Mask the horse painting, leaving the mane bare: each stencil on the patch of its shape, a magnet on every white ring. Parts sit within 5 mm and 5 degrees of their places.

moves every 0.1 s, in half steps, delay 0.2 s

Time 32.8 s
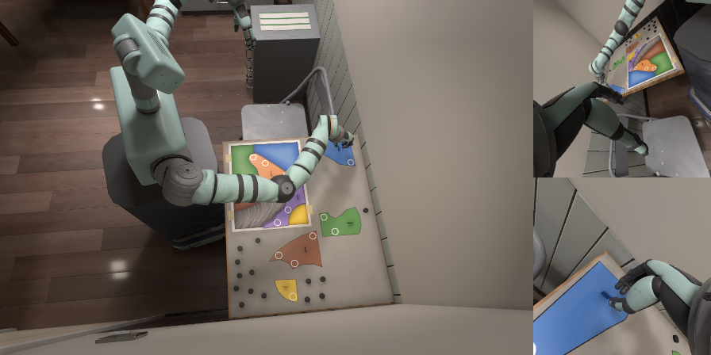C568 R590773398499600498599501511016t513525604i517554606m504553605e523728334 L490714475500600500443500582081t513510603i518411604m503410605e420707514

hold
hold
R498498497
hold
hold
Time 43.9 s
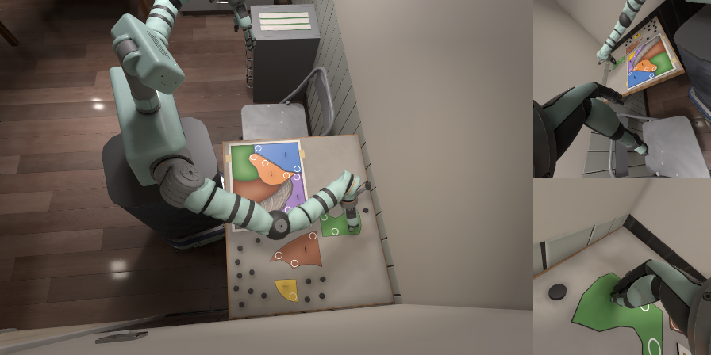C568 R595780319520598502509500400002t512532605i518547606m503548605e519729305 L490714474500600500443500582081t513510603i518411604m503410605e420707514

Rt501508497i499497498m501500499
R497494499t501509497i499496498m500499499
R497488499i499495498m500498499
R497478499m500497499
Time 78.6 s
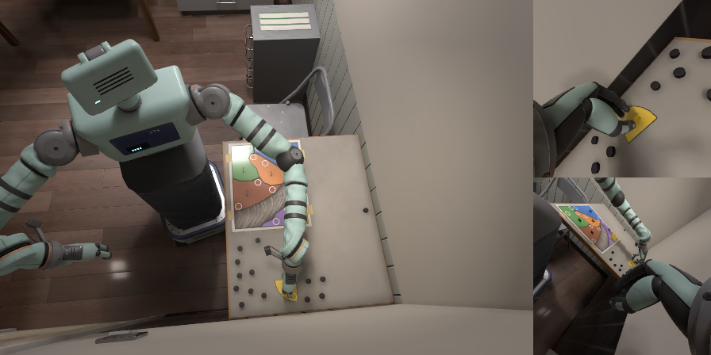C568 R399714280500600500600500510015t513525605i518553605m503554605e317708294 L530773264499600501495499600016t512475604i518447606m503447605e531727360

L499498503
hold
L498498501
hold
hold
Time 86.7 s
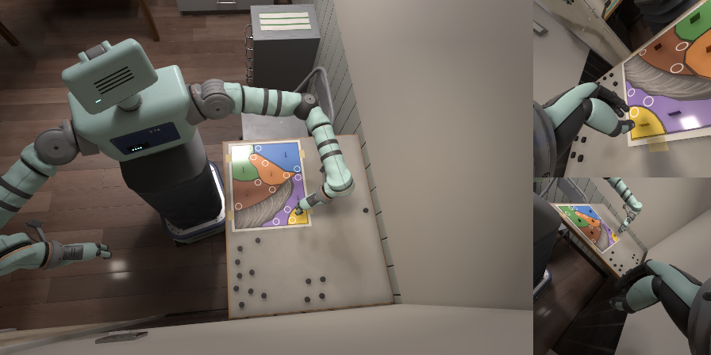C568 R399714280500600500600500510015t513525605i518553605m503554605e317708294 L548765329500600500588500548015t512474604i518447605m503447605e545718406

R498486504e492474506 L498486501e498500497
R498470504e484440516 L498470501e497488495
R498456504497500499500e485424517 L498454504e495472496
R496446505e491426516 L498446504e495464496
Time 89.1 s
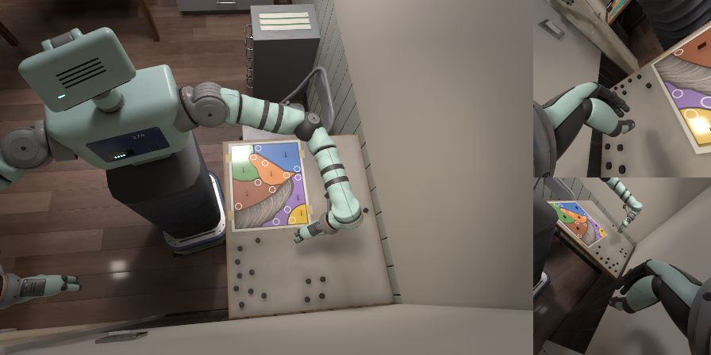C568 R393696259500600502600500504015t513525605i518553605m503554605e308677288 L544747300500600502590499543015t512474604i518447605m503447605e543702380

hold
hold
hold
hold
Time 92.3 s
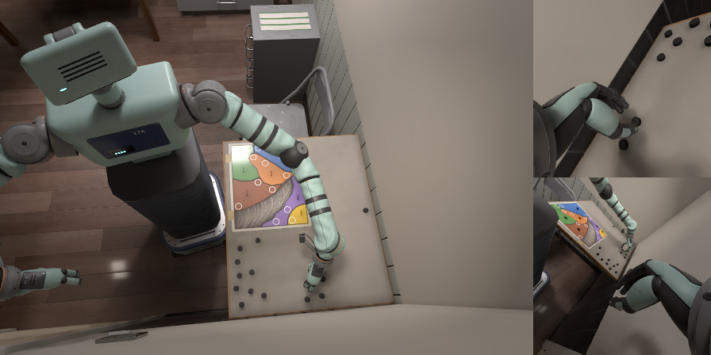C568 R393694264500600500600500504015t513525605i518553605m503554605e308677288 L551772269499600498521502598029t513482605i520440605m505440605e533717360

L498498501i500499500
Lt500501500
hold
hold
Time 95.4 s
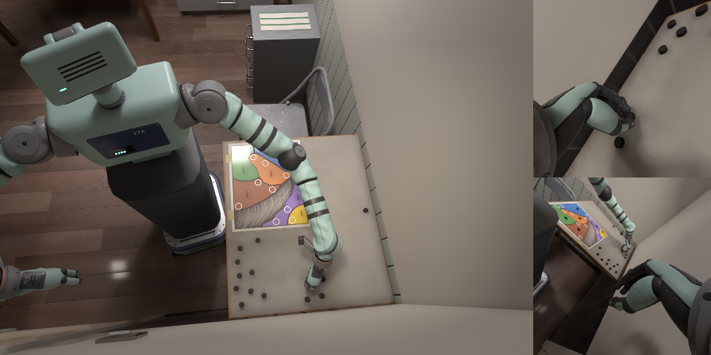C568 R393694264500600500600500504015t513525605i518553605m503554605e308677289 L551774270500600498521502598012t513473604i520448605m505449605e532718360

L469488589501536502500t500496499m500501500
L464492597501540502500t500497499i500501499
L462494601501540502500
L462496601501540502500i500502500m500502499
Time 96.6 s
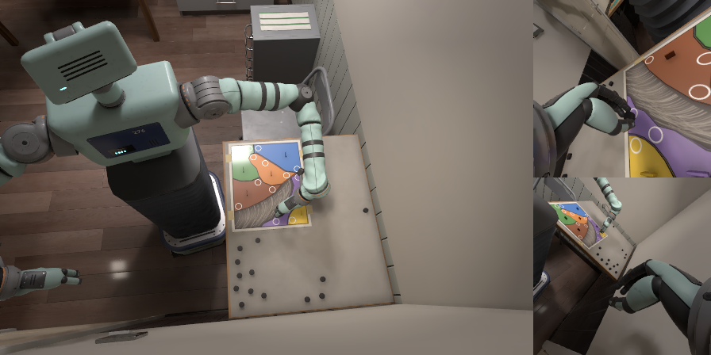C568 R393694264500600500600500504015t513525605i518553605m503554605e309677288 L529769330499600498587501550012t513473604i520448605m506448605e538706408

L475526570501528502500t500495499i499502500m500502499
L482526548501520502500t501493498i499504499m499504499
L489520529501514502500t501492498
L494510516
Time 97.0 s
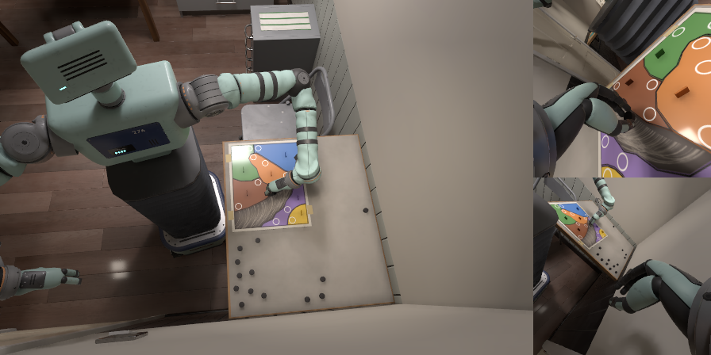C568 R393694264500600500600500504015t513525605i518553605m503554605e309677288 L521773348498600499596502526013t513474604i520448605m506448605e536703418

L497502509t501493498m500503499
L498498504t500495499
Li499503499m500502499
Lt500496499
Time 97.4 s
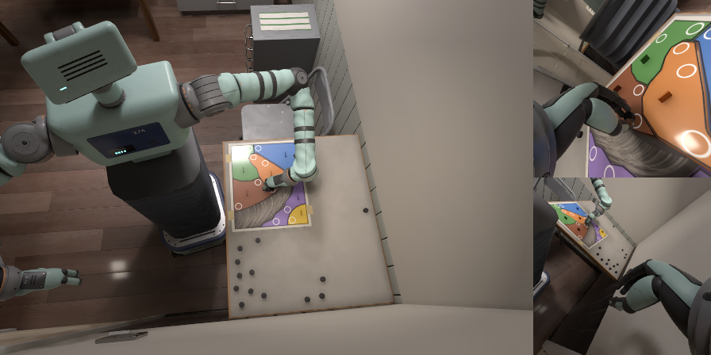C568 R394695264500600500600500504015t513525605i518553605m503554605e309677288 L520776352497600499598503520012t513473604i520448605m505449605e534704420

Lt500496499i500502499
Lt500497500i500501500m500501500
Lt500497499
hold
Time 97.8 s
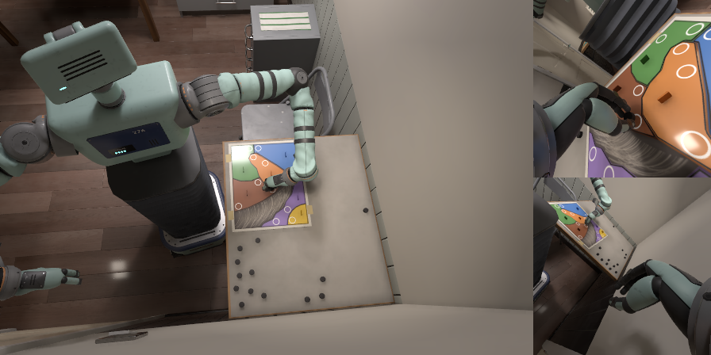C568 R393694264500600500600500504015t513525605i518553605m503554605e309677288 L520776352498600499598503520013t513474604i520448605m505449605e534704420

L499506503
L499514503t500498500
L499512503t500499500m501501500
L499506503t500498500
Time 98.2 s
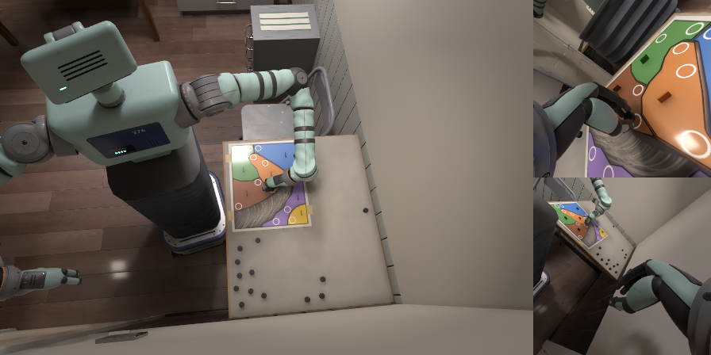C568 R393694264500600500600500504015t513525605i518553605m503554605e309677288 L520777353498600499598503520013t513474604i520448606m505448605e534705420

L498502501501500497500i500501500
L498500501t500499500m500500499
L498500501i500501500m499500500
Lt500501500i500499500m500499500
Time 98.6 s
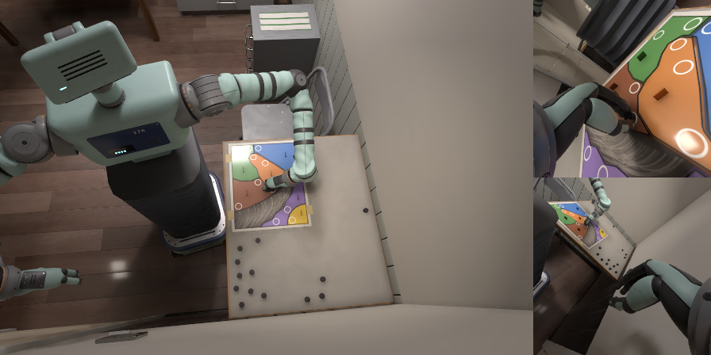C568 R393694264500600500600500504015t513525605i518553605m503554605e309677288 L520779353498600499598502520014t513475605i520448606m506448605e534706420

Lt500501500m500498501
Lt500502500i500498500m500497500
Lt500503500i500497500m500497500
Lt500504500i500495500m500496500
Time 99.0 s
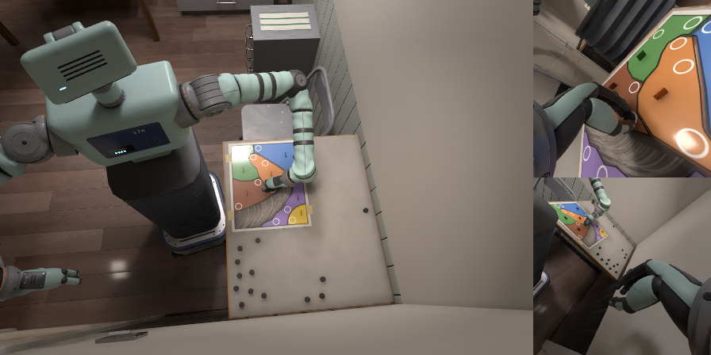C568 R393695264500600500600500504015t513525605i518553605m503554605e309677288 L520780353498600500598502520016t513476605i520447606m505447605e534706420

Lt500502500
Li500498500
hold
hold
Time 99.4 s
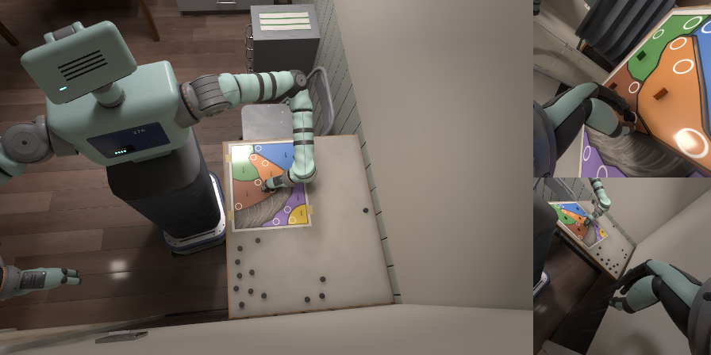C568 R393694264500600500600500504015t513525605i518553605m503554605e309677288 L520779353498600500598502520024t512479605i520442606m505443605e534706420

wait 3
L498488501
L497478499t500501500i500499500m500498500
L495468489t500502500
L492460474
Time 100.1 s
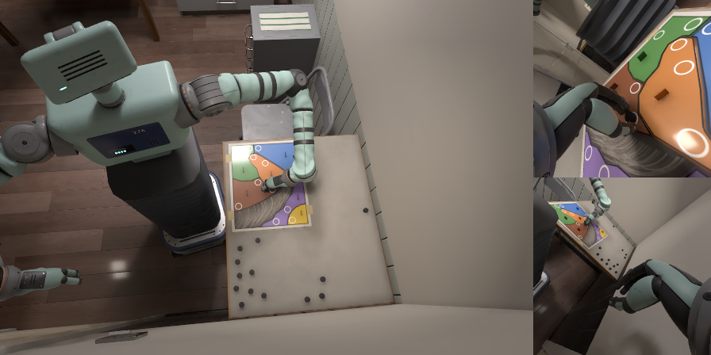C568 R393694264500600500600500504015t513525605i518553605m503554605e309677288 L520778352499600499598501520024t512479605i520442606m505443606e534706420

L486466451
L478476432
L474482411
L471486397
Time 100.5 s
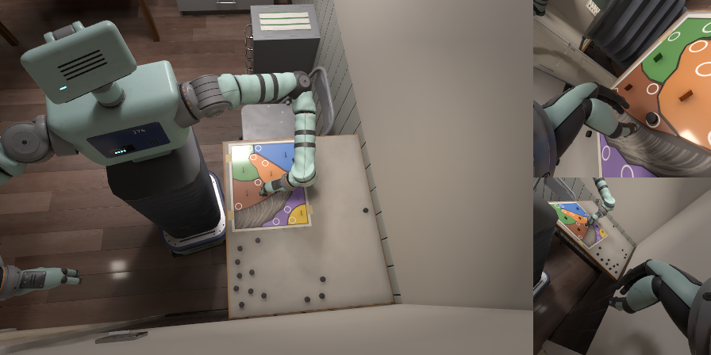C568 R393694264500600500600500504015t513525605i518553605m503554605e309677288 L518771344499600500598501520027t512481605i520441606m505441606e537703415

L467490387498500501500
L466496385
L470504399
L476514422
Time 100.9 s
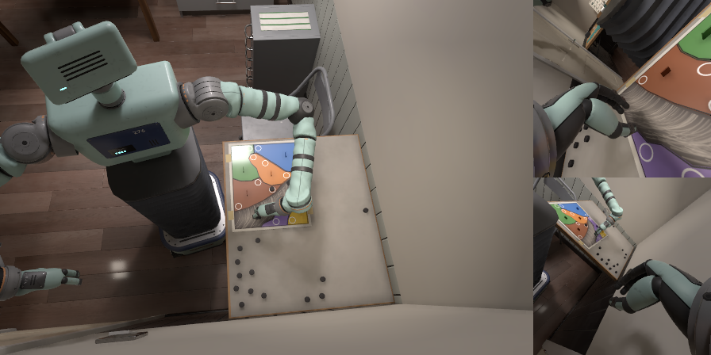C568 R394695264500600500600500504015t513525605i518553605m503554605e309677288 L512769320498600500598502520027t512481605i520441606m505441606e539712396

L483516446
L488514467
L494506485
L498500497
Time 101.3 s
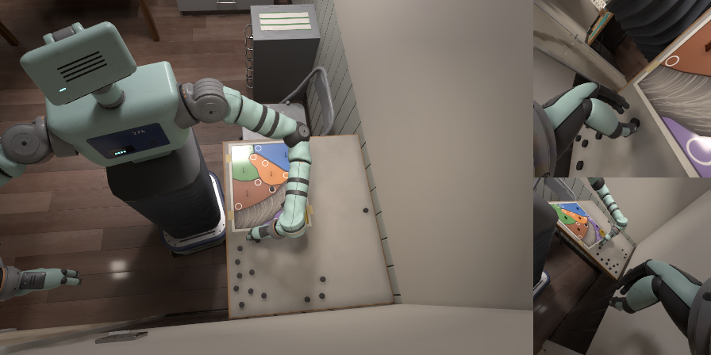C568 R393695264500600500600500504015t513525605i518553605m503554605e309677288 L507773304498600500598502520027t512481605i520441606m505441606e536719379

hold
L498498501
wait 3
L499520503
L499538503t500495500i500505500m500503500
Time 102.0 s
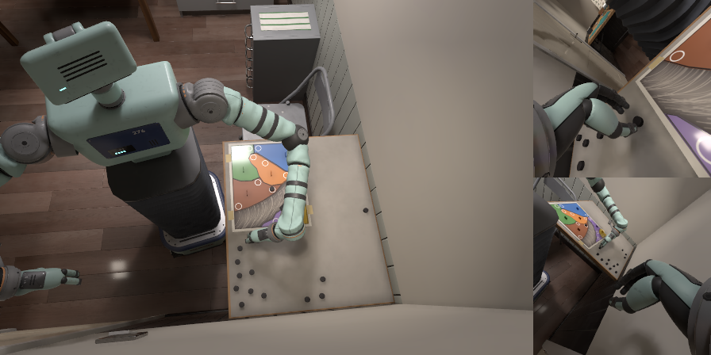C568 R393695264500600500600500504015t513525605i518553605m503554605e309677288 L507774303498600499598502520027t512481605i520441606m505441606e535721377

L498532501t500493500i500507500m500506500
L498516501
L498506501t501496499i499503499m500502499
Lt500498500m500502500
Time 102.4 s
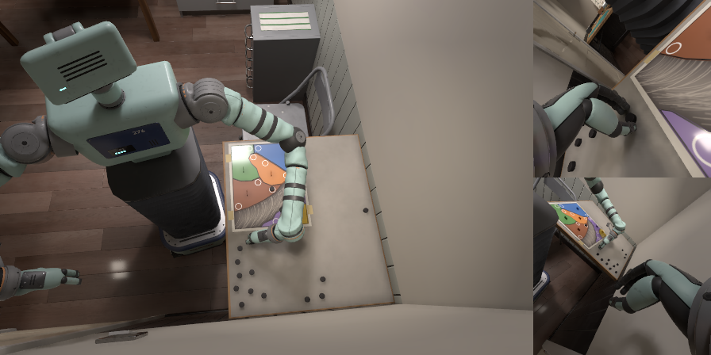C568 R393695264500600500600500504015t513525605i518553605m503554605e309677288 L507780303498600499598502520021t512477605i520445606m505443606e533724376

hold
Lt500499500i500501500m500501500
L501496502t501493498i500503500m500502499
L501488502t501490497i500505499m500504498
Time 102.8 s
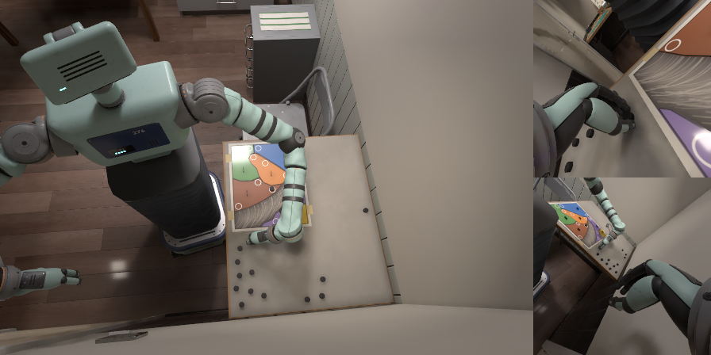C568 R393694264500600500600500504015t513525605i518553605m503554605e309677288 L506781303498600499598502520015t512475605i520447605m505446606e533724376

L499478503t501494498i500503499m500502499
L497466514500504500500i500504499m500503499
L497456528500508500500t500497499i499503499m500502499
L498460547500510500500
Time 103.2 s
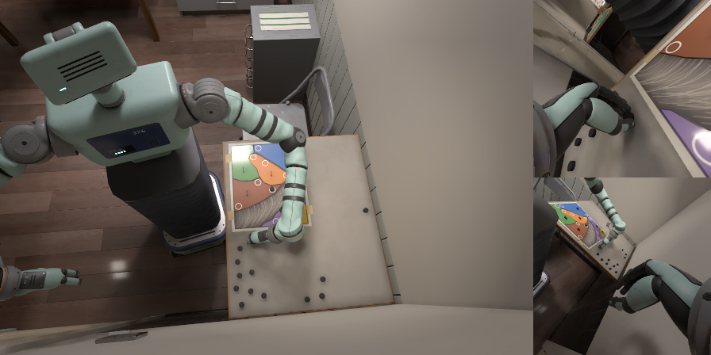C568 R393695264500600500600500504015t513525605i518553605m503554605e309677288 L507779303498600499598502520013t513473604i520448605m505447605e534723376

L499472563501514502500t500497500
L500482582501518502500t500496499
L499488598500520500500t501494499
L499490605500520500500t501495499e507468578
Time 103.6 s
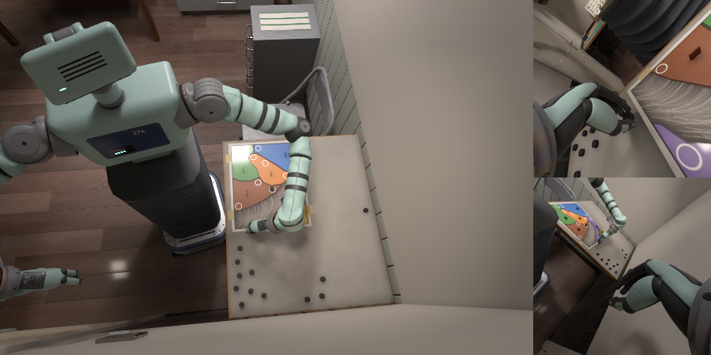C568 R393695264500600500600500504015t513525605i518553605m503554605e309677288 L506771312498600499599502512014t513474604i520448605m506447605e538717384

L499494609501520502500t501496499i500502500m500501500
L499500612503522501500t500497499
L498504610503522501500
L498514593501518502500t500498500m500501500
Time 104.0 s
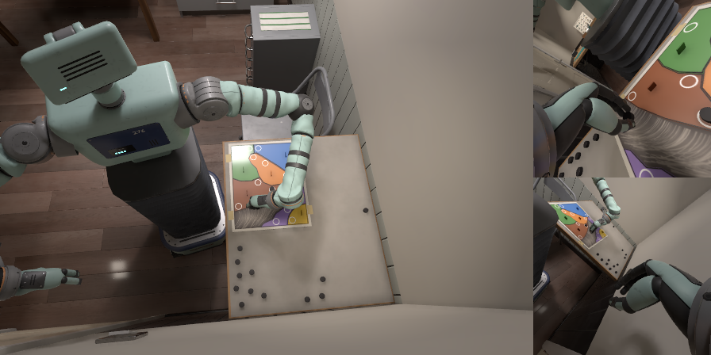C568 R393694264500600500600500504015t513525605i518553605m503554605e309677288 L506769335498600499600502498014t513474605i520448605m506447605e539709401

L500526575500514500500
L500526553502512499500i500501500
L499520534
L498512518
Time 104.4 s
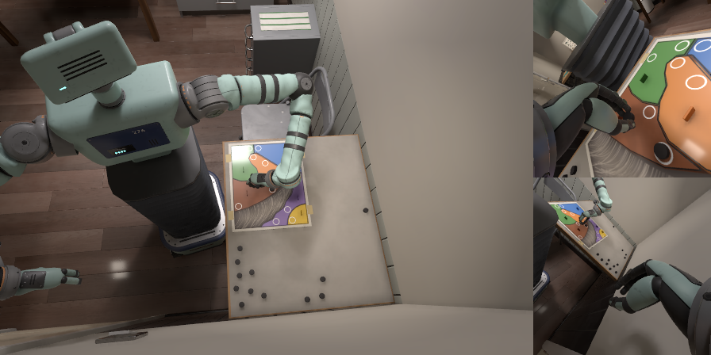C568 R393694264500600500600500504015t513525605i518553605m503554605e309677288 L506773355498600499599502484014t512474605i520448606m506447605e537702415

L498502508500502500500
hold
Lt501498499
hold
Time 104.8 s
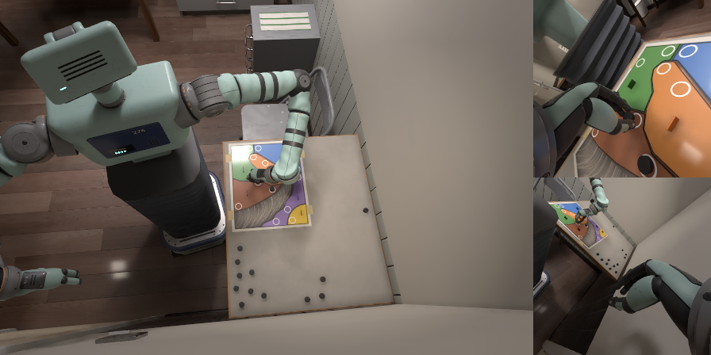C568 R393695264500600500600500504015t513525605i518553605m503554605e309677288 L506776360498600500598502480014t513474605i520448606m506447605e536702417

hold
hold
L499506503t500498500
L498514504
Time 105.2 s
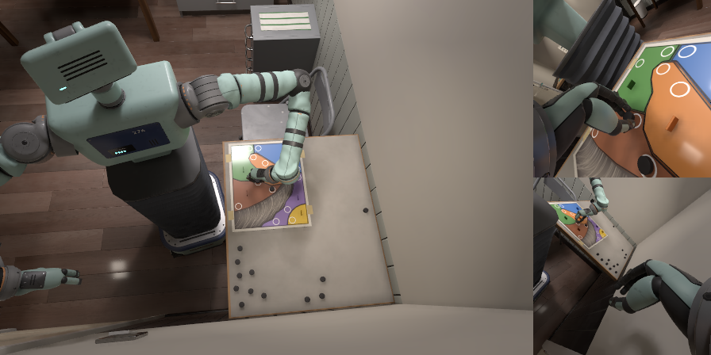C568 R393694264500600500600500504015t513525605i518553605m503554605e309677288 L506776360498600500598502480014t513474605i520448606m506447605e536702417

L498512504
L499506503
L498502501
L498502501t500499500m500500499
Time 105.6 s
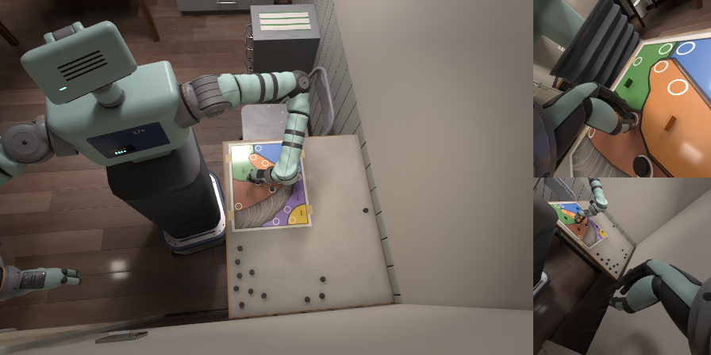C568 R393694264500600500600500504015t513525605i518553605m503554605e309677288 L506779360498600500598502480015t513474605i520448606m506447605e536704417

Li500501500m500499500
Lt500501500i500499500
Lt500501500m500498501
Lt500502500i500498500m500498500
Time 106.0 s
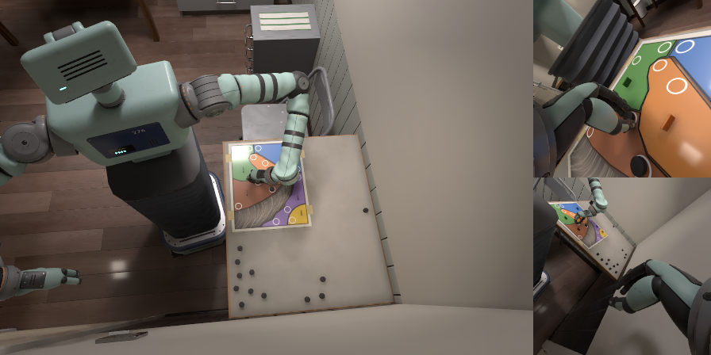C568 R393694264500600500600500504015t513525605i518553605m503554605e309677288 L506780360498600500598502480015t513475605i520448606m506447605e536705417

Lt500503500i500497500m500497500
Lt500505500i500494500m500496500
Lt500505499i500496499m500498500
Lt500502500m500499500
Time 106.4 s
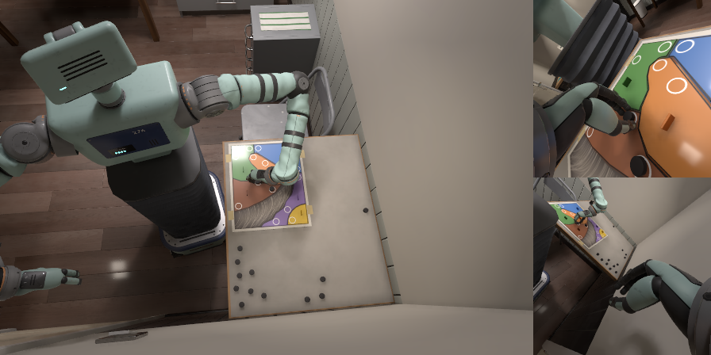C568 R393694264500600500600500504015t513525605i518553605m503554605e309677288 L506780360498600500598502480020t513477605i520445606m506444605e536705417

hold
Lt500499500
hold
L498496501i500501500
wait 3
L499488503
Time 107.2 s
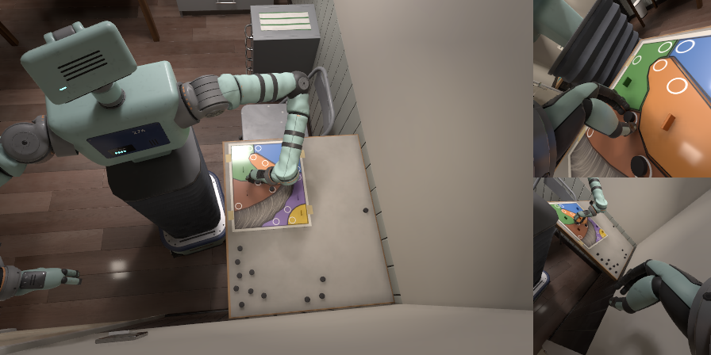C568 R393694264500600500600500504015t513525605i518553605m503554605e309677288 L506779360498600500598502480024t513479605i520443605m506442605e536705417

L500478500t500502500i500498500m500498500
L498468489
L498462475
L496466455
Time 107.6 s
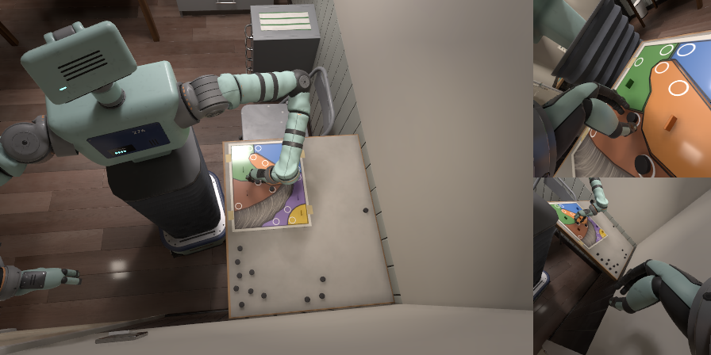C568 R393694264500600500600500504015t513525605i518553605m503554605e309677288 L506776360498600500598502480026t513480605i520442605m506441605e536703417

L495476436e510526450
L494482417e507542432
L494488402
L493492394
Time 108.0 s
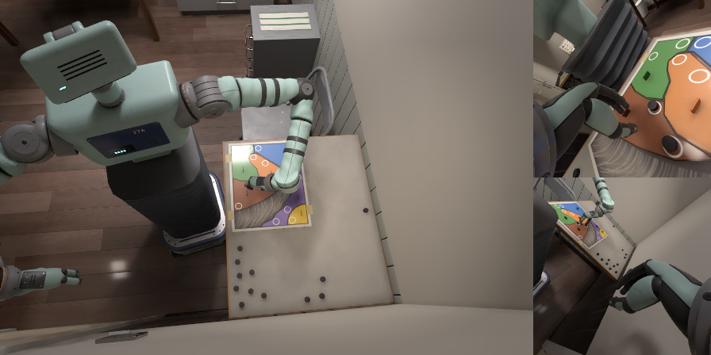C568 R393694264500600500600500504015t513525605i518553605m503554605e309677288 L505771348498600500598502480028t513481605i520441605m506440605e539704409

L492492389
L491494387
L491496387
L491496387
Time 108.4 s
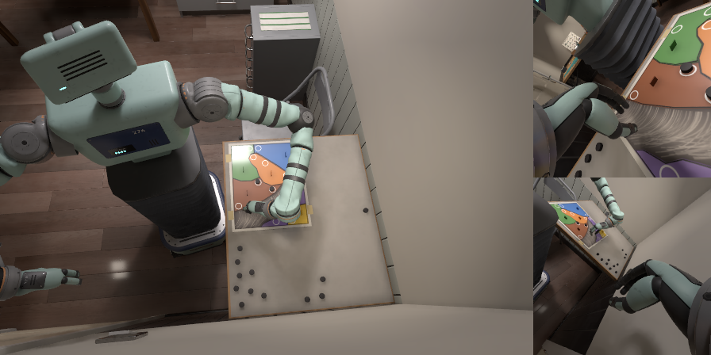C568 R394695264500600500600500504015t513525605i518553605m503554605e309677288 L504769323498600501598502480028t513481605i520441605m506440605e539713388

L491496387
L493498386
L492502389
L494508405
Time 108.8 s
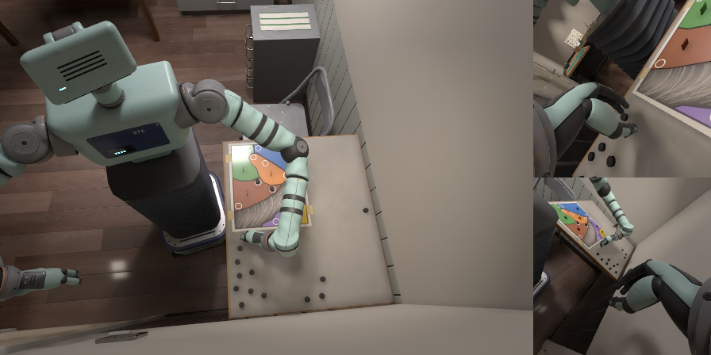C568 R393695264500600500600500504015t513525605i518553605m503554605e309677288 L503769298498600501598502480028t513481605i520441605m506440605e534718364

L496514426t500498500i500502500m500502500
L496516452t500494499i499502500m500503499
L497514471t500498500i500501500m500502500
L501508487
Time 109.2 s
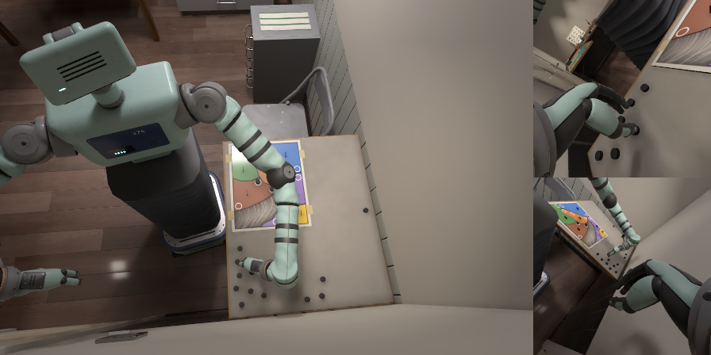C568 R393695264500600500600500504015t513525605i518553605m503554605e308677288 L502772278498600501598502480026t513480605i520442605m506441605e523717343

L501502497t500503500i500498500m500498500
hold
Lt500502500
hold
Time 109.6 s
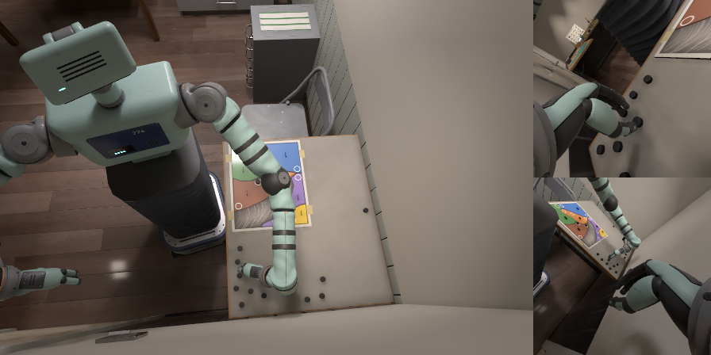C568 R393694264500600500600500504015t513525605i518553605m503554605e308677289 L502774275498600500598502480025t513479604i520441605m506442605e519717338

hold
L501518502
L500538500t500497500i500502500m500502500
L498530501t500495500i500504500m500505500
L499516503t500495500i500504500
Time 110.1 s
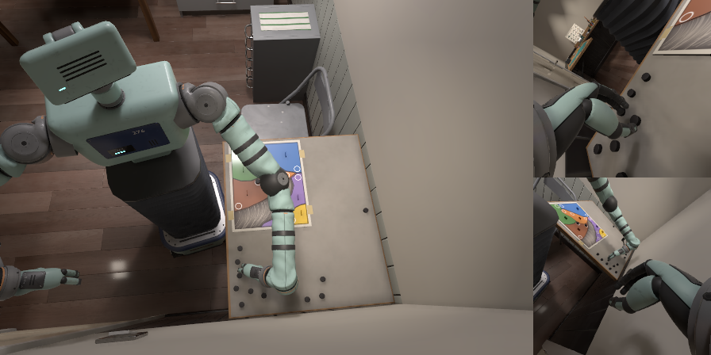C568 R393695264500600500600500504015t513525605i518553605m503554605e308677289 L502777274498600500598502480027t512481604i520440605m506441605e518718337

Lt500495500i500504500m500505500
Lt500499500i500501500m499500500
Lt501495498i500503499m500502499
Lt501488497i499506499m500506498
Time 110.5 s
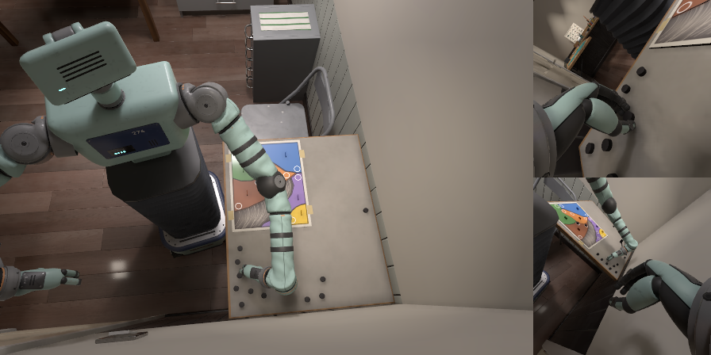C568 R393695264500600500600500504015t513525605i518553605m503554605e308677289 L502781274498600500598502480017t513475605i520445605m506446605e516720336

Lt502483494i499508498m500509497
L498488501t501485495
L499478503i499508498m499508497
L501466516
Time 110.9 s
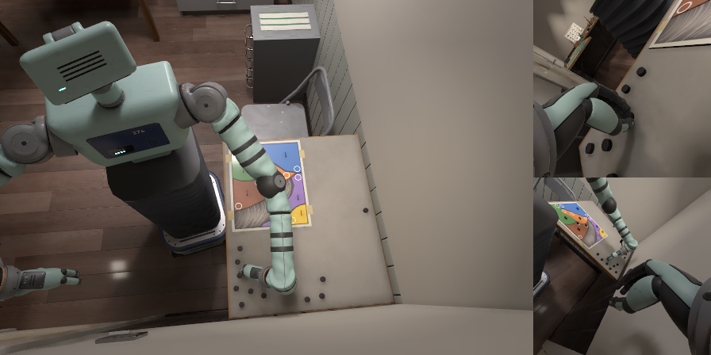C568 R393695264500600500600500504015t513525605i518553605m503554605e308677289 L502781274498600500598502480012t513471604i520447605m506447605e516720336

L505456533i499507498
L507462553t501488496i499506498m500507497
L509472574t500490497i499505498m500506498
L512480596t500491497m500505498
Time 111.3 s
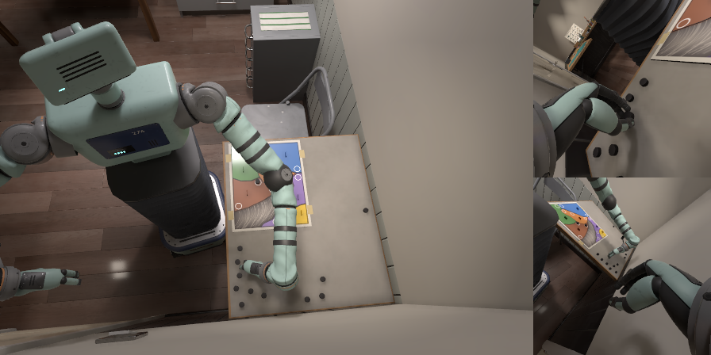C568 R393695264500600500600500504015t513525605i518553605m503554605e308677289 L502773279499600500598501480011t513472604i520448605m505448605e521719341

L512486610t500492498i499504499
L512492620i499503499m500504498
L513494626t500492498
L514496628t500492498m500504499
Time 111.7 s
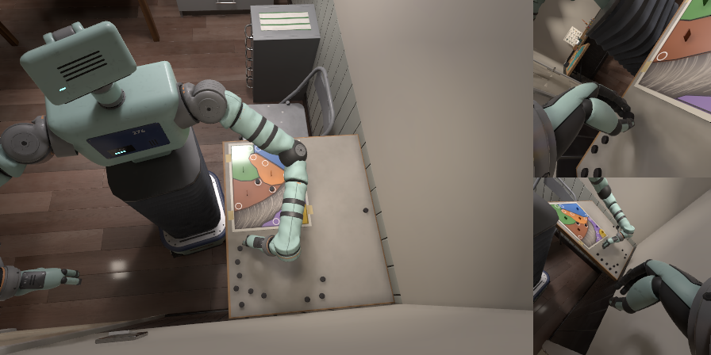C568 R393694264500600500600500504015t513525605i518553605m503554605e308677289 L504770300499600499598501480012t513472604i520448605m505448605e533718361

L516498627t500493498e520474615
L516500627m500504499
L514500628
L513498626t500494498i500503499
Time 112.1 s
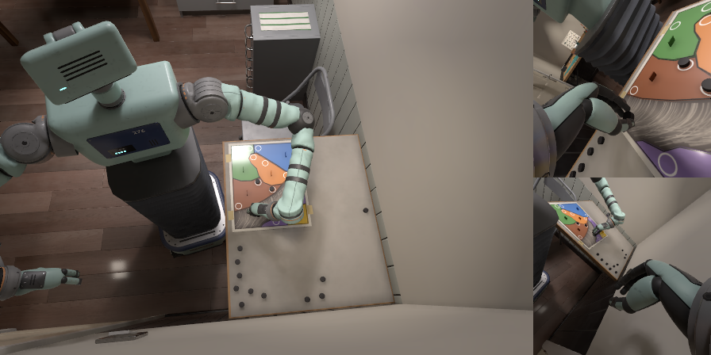C568 R393695264500600500600500504015t513525605i518553605m503554605e309677288 L508769328499600499598501480012t513472604i520447605m505448605e539713388

L513498626t500495499i500502500m500503499
L514500628e482430594
L514504624e473440588
L513514608t500495499
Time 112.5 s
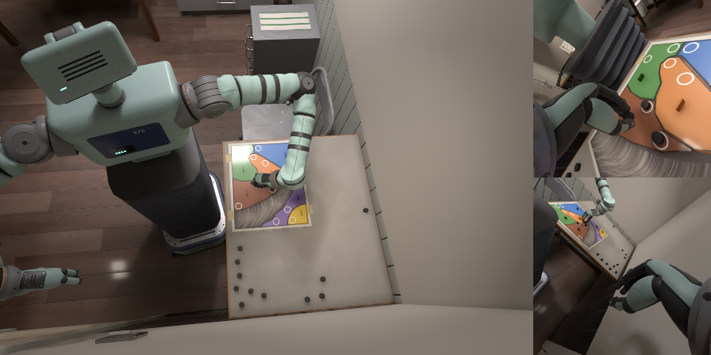C568 R393694264500600500600500504015t513525605i518553605m503554605e309677288 L510769356498600499598501480013t513473604i520447605m505448605e539699412

L510524585t500497499i500501499m500502499
L507528560t500498499m500501499
L505522540t500499500i500500499
L502512521t500497499
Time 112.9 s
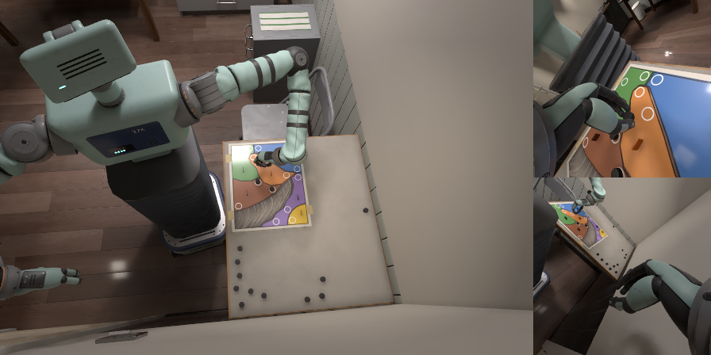C568 R393695264500600500600500504015t513525605i518553605m503554605e309677288 L512773377498600500598502480013t513473604i520447605m505447605e533691428

L500502507t501493498i499502500m500503499
L499498503t501488496i499505499m500505498
Lt501488496i499506499m500506498
hold
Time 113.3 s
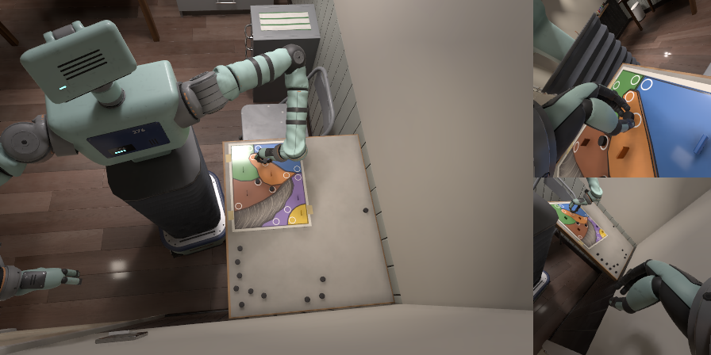C568 R393695264500600500600500504015t513525605i518553605m503554605e309677288 L513776381498600500598502480013t513473604i520447605m505447605e530692432

Lm500507498
Lt501490497
Lm500506498
Lt500492498i499504499m500505498
